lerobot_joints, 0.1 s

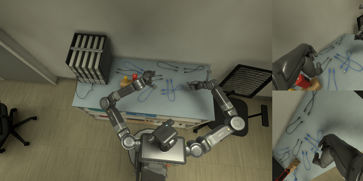R joints 115 57 -100 88 115 -66 113, 580 -214 201, 12 90 -41, 30 -43 -85, 12, tips 17 28 106, 17 66 107, 6 44 74, -10 41 66, -21 39 59. L joints 95 38 -50 107 69 -82 50, 540 87 313, 15 -32 -93, -93 27 -25, 12, tips 17 -28 107, 18 -66 108, 6 -44 75, -10 -40 66, -22 -39 60. Torso joints 194. Base. Camera 35 178 1354, 35 3 -93, 9 -100 1
{"right_j1.pos": 115.3, "right_j2.pos": 56.6, "right_j3.pos": -99.9, "right_j4.pos": 88.5, "right_j5.pos": 115.2, "right_j6.pos": -65.7, "right_j7.pos": 113.0, "right_grip.pos": 12, "right_thumb_x.pos": 17.4, "right_thumb_y.pos": 28.2, "right_thumb_z.pos": 106.5, "right_index_x.pos": 17.4, "right_index_y.pos": 65.9, "right_index_z.pos": 107.3, "right_middle_x.pos": 6.1, "right_middle_y.pos": 43.9, "right_middle_z.pos": 74.2, "right_ring_x.pos": -10.1, "right_ring_y.pos": 40.6, "right_ring_z.pos": 65.9, "right_little_x.pos": -21.2, "right_little_y.pos": 39.0, "right_little_z.pos": 59.4, "left_j1.pos": 95.1, "left_j2.pos": 38.5, "left_j3.pos": -50.4, "left_j4.pos": 107.2, "left_j5.pos": 68.8, "left_j6.pos": -81.5, "left_j7.pos": 49.7, "left_grip.pos": 12, "left_thumb_x.pos": 17.2, "left_thumb_y.pos": -27.9, "left_thumb_z.pos": 106.5, "left_index_x.pos": 17.7, "left_index_y.pos": -65.9, "left_index_z.pos": 107.6, "left_middle_x.pos": 6.4, "left_middle_y.pos": -43.6, "left_middle_z.pos": 74.6, "left_ring_x.pos": -10.0, "left_ring_y.pos": -40.4, "left_ring_z.pos": 65.7, "left_little_x.pos": -21.6, "left_little_y.pos": -39.0, "left_little_z.pos": 59.9, "t1.pos": 193.9, "forward.pos": 0.0, "left.pos": 0.0, "turn_left.pos": 0.0}

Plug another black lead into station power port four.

{"right_j1.pos": 115.3, "right_j2.pos": 56.7, "right_j3.pos": -99.9, "right_j4.pos": 88.5, "right_j5.pos": 115.2, "right_j6.pos": -65.7, "right_j7.pos": 113.0, "right_grip.pos": 12, "right_thumb_x.pos": 17.3, "right_thumb_y.pos": 28.2, "right_thumb_z.pos": 106.5, "right_index_x.pos": 17.9, "right_index_y.pos": 66.1, "right_index_z.pos": 107.7, "right_middle_x.pos": 5.6, "right_middle_y.pos": 43.6, "right_middle_z.pos": 74.6, "right_ring_x.pos": -10.2, "right_ring_y.pos": 40.8, "right_ring_z.pos": 65.7, "right_little_x.pos": -20.8, "right_little_y.pos": 39.0, "right_little_z.pos": 59.3, "left_j1.pos": 89.7, "left_j2.pos": 34.2, "left_j3.pos": -54.9, "left_j4.pos": 104.4, "left_j5.pos": 58.9, "left_j6.pos": -78.9, "left_j7.pos": 57.8, "left_grip.pos": 12, "left_thumb_x.pos": 17.4, "left_thumb_y.pos": -27.2, "left_thumb_z.pos": 106.0, "left_index_x.pos": 18.3, "left_index_y.pos": -65.8, "left_index_z.pos": 107.6, "left_middle_x.pos": 6.6, "left_middle_y.pos": -43.2, "left_middle_z.pos": 74.8, "left_ring_x.pos": -10.0, "left_ring_y.pos": -40.3, "left_ring_z.pos": 65.6, "left_little_x.pos": -21.1, "left_little_y.pos": -39.1, "left_little_z.pos": 59.3, "t1.pos": 193.9, "forward.pos": -0.1, "left.pos": 0.1, "turn_left.pos": 0.0}
